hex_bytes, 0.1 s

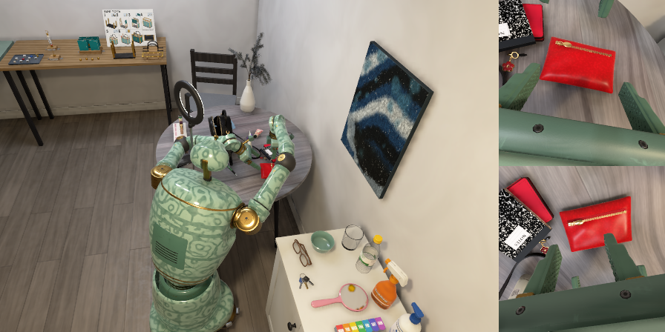R 194 1188 1408, -1 100 0, 5 0 -100, 53. L 111 1226 1380, 76 65 4, 4 1 -100, 97. Base. Camera 1306, 3 68 74, 100 -5 0

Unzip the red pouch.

8177CC8EA7FE80081C9557F780B8E28008008001F2800800800
